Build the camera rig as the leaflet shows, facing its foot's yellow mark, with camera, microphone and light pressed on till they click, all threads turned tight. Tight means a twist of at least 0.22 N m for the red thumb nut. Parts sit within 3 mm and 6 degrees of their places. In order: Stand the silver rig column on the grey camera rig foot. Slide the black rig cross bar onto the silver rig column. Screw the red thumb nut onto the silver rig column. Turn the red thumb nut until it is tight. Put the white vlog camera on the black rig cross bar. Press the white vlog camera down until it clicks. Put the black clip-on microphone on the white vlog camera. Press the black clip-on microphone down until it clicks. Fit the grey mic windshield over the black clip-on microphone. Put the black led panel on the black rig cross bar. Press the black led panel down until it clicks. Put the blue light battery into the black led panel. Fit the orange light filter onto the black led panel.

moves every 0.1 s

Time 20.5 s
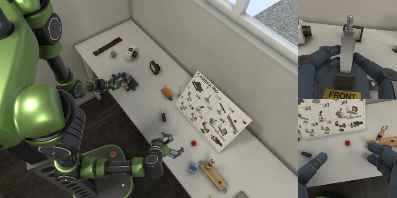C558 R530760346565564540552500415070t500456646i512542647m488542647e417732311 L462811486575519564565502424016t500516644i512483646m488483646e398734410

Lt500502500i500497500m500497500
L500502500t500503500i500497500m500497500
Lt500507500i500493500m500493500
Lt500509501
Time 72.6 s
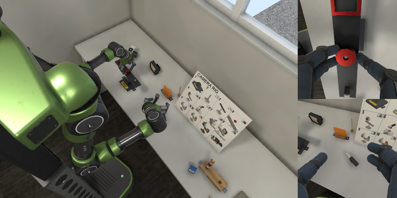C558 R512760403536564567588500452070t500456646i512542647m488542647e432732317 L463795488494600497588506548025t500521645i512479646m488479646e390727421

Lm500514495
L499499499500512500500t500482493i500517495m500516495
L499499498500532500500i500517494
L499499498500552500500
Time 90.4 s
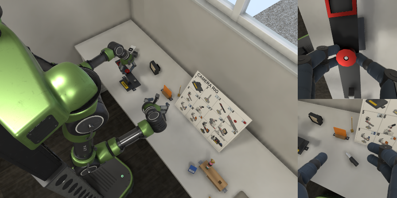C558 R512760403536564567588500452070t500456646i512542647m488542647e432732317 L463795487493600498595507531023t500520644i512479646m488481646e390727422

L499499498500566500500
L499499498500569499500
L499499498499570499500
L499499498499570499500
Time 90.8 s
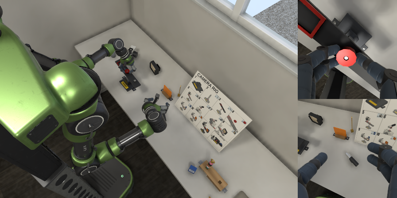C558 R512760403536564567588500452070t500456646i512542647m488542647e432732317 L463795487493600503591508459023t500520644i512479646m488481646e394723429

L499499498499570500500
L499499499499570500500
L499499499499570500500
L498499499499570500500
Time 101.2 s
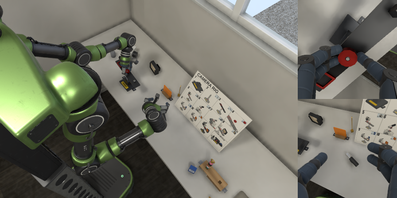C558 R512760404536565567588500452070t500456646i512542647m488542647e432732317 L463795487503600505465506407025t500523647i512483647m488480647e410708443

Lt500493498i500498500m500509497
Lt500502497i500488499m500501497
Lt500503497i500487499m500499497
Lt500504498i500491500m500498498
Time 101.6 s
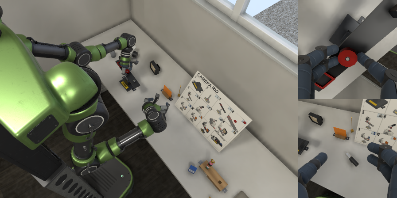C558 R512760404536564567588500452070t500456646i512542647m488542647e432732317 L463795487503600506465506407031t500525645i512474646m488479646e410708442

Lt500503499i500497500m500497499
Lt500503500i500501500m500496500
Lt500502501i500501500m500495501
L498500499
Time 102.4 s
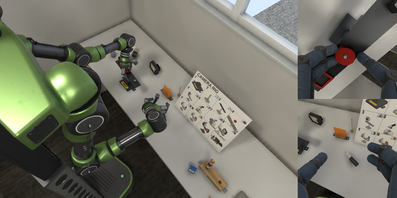C558 R512760404536564567588500452070t500456646i512542647m488542647e432732317 L462795487503600506465507407033t500526646i512475647m488477646e409709442

L499499499t500495498i500503499m500503499
Lt500484495i500513497m500513497
Lt500474490i500521493m500521493
Lt500471487i500524492m500522492
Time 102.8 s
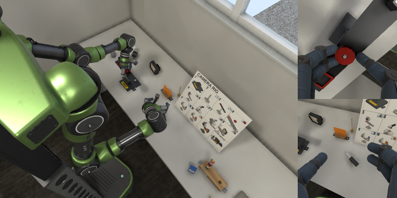C558 R512760404536564567588500452070t500456646i512542647m488542647e432732317 L462795487503600507464507407028t500524645i512476646m488480646e409709441

Lt500471487
Li500523491
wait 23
Li500523492
hold
hold
hold
hold
hold
hold
hold
hold
hold
hold
hold
hold
hold
hold
hold
hold
hold
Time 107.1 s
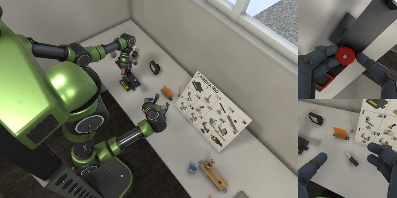C558 R512760404536564567588500452070t500456646i512542647m488542647e432732317 L462795487502600506464507407028t500523645i512477646m488481646e410709442

L500499499501507499500
L500499499501519499500
L500499499501529499500
L500499499500534500500i500523491
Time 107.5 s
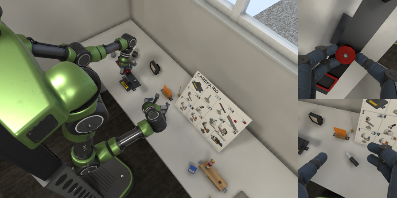C558 R512760404536564567588500452070t500456646i512542647m488542647e432732317 L462795487504600506446507416024t500521644i512477646m488483645e411708442

L500499499500528500500i500524491m500517493
L500499498500518500500i500526490m500516493
Lt500477490i500527490m500515494
hold
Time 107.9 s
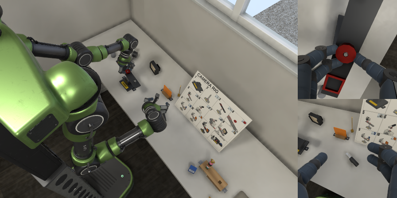C558 R512760404536565567588500452070t500456646i512542647m488542647e432732317 L462795488505600505431507428019t500517643i512477646m488486644e412707441

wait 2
Lt500485494i500518494m500509497
Lt500496499i500505499m500502499
Lt500501500i500499500m500499500
Lt500502500i500498500m500498500
Lt500503500i500497500m500497500
Lt500505500i500496500m500494500
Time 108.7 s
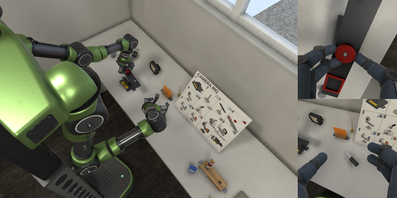C558 R512760404536564567588500452070t500456646i512542647m488542647e432732317 L461795488505600505430507429025t500520643i512473647m488483645e412707441

Lt500507501i500496500m500489501
Lt500506502i500499500m500487502
Lt500505502i500501500m500488502
Lm500496501
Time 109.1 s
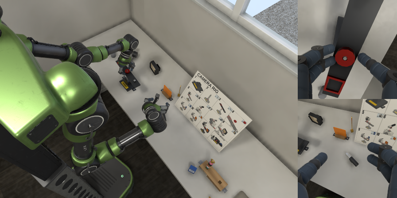C558 R512760403536564567588500452070t500456646i512542647m488542647e432732317 L462795487505600505430507429039t500527645i512471647m488471647e413707441

Lm500501500
hold
hold
hold
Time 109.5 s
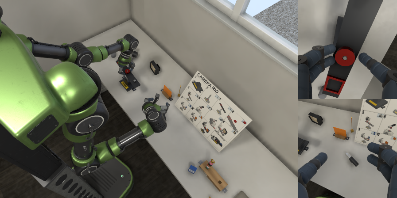C558 R512760404536564567588500452070t500456646i512542647m488542647e432732317 L462795487505600505430507429040t500528646i512472647m488472647e413707441

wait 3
L498499499
L497499500
hold
hold
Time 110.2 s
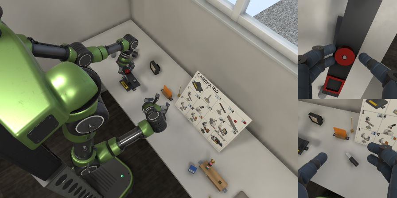C558 R512760404536564567588500452070t500456646i512542647m488542647e432732317 L462795487505600505430507429040t500528646i512472647m488472647e412708441

hold
L499498499500503500500
L499496499500507500500
L499494500500513500500
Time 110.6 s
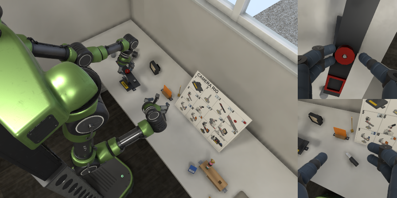C558 R512760404536564567588500452070t500456646i512542647m488542647e432732317 L462795487505600505427507432040t500528646i512472647m488472647e412708441

L499492500500519500500
L499490500500524500500
L499489500500526500500t500504500i500497500m500497500
L499489500500526500500t500513500i500488500m500488500
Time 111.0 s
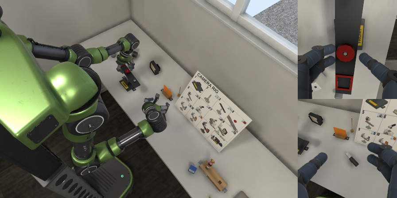C558 R512760404536564567588500452070t500456646i512542647m488542647e432732317 L462792487507600503412507453043t500531646i512470647m488470647e412709439

L499489501501526500500t500520500i500480500m500480500
L499489501501526500500t500525500i500475500m500475500
L501486504500525500500t500527500i500473500m500473500
L509476516500522499500t500524500i500477500m500477500
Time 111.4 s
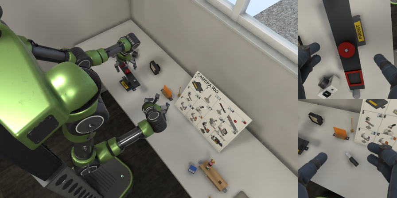C558 R512760404536564567588500452070t500456646i512542647m488542647e432732317 L462788488507600501402508479102t500561646i512441648m488441648e411711436

L517464531500519499500t500517500i500482499m500482499
L520456542500518498500t500510499
L518455545499520497500
L510462540499523496500
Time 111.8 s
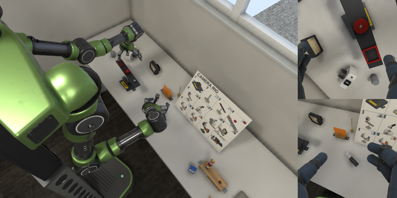C558 R512760404536564567588500452070t500456646i512542647m488542647e432732317 L468776501510599498400510501126t500574645i512427647m488427647e417702443

L501470532499525496500
L491481522499526496500
L483490514499525496500
L474500504499525496500
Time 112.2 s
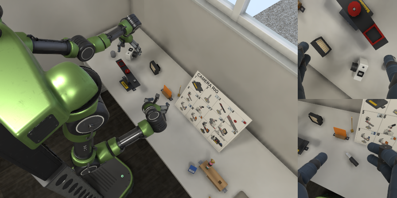C558 R512760404536564567588500452070t500456646i512542647m488542647e431732317 L466770509513599493405515528126t500574645i512427647m488427647e415701446

L468508495499525496500
L459518484499525496500
L454525475499523497500
L456527470499519497500
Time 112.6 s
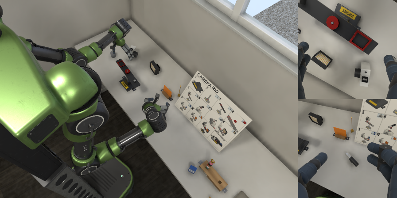C558 R512760404536564567588500452070t500456646i512542647m488542647e432732317 L454775504515598488417519552126t500574645i512427647m488427647e404714439

L463524471499513498500
L476516480
L488508489500503500500
hold
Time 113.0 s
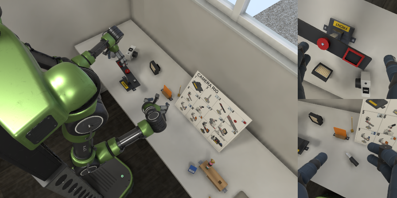C558 R512760403536564567588500452070t500456646i512542647m488542647e432732317 L446780498515598486422520559126t500574645i512427647m488427647e394722430

hold
hold
hold
B500502499
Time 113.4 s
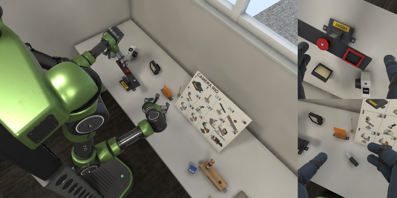C558 R512760404536564567588500452070t500456646i512542647m488542647e432732317 L446781498515598486422520559126t500574645i512427647m488427647e394723430

B502509493
B504519485
B507529477
B509538470
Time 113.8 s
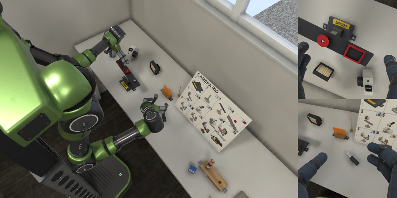C558 R510760404539564566586501448070t500456646i512542647m488542647e426732320 L448780501514598486425520563126t500574645i512427647m488427647e393723435

B511547463
B513555457
B515560452
B517564449
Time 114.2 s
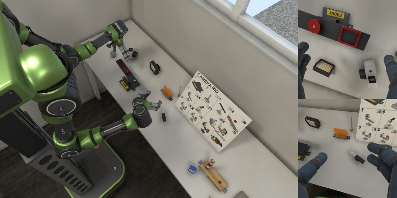C558 R502760409547564560578500438070t500456646i512542647m488542647e410732335 L453780513512598484433520572126t500574645i512427647m488427647e391723452

B517567446
B518568445
B518568445
B517566447
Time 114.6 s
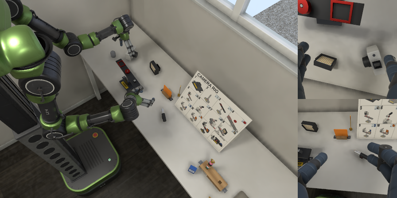C558 R494760415556564552568500427070t500456646i512542647m488542647e392732356 L462781526510598482445520581126t500574645i512427647m488427647e391722475

B516563450
B514558454
B513552459
B510544464
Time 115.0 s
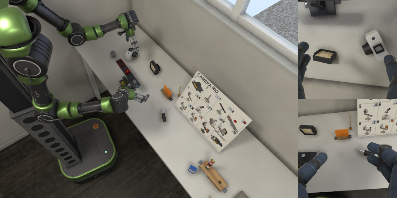C558 R488760422562565544558500419070t500456646i512542647m488542647e379732376 L470781535507598481456520588126t500574645i512427647m488427647e394723495

B509536471
B506526479
B504516487
B501507494
